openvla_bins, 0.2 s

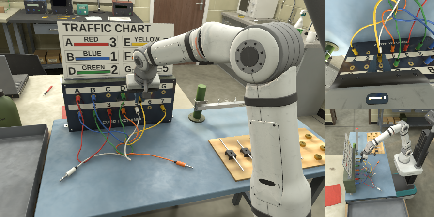R -87 -37 885, -19 53 83, -96 8 -27, 13. Base. Camera 1464, 8 -85 -52

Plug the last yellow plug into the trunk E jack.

127 126 131 128 128 128 0 128 128 128
